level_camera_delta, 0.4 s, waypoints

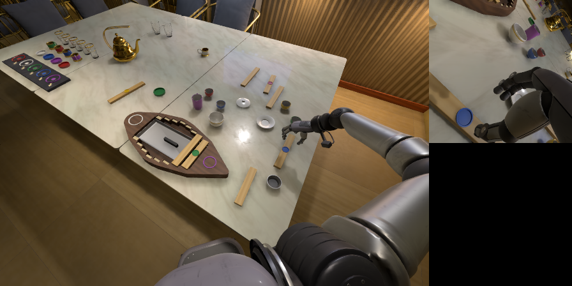R 328 578 423, 0 100 0, -84 0 54, 47, tips 12 7 105, 19 67 105, 4 68 105, -8 34 55. Base. Head -15 55. Camera 674, 0 82 57, 100 0 0

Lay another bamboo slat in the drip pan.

R501552500500499500501t500501500i501502500m501502500r500500500 B500500500
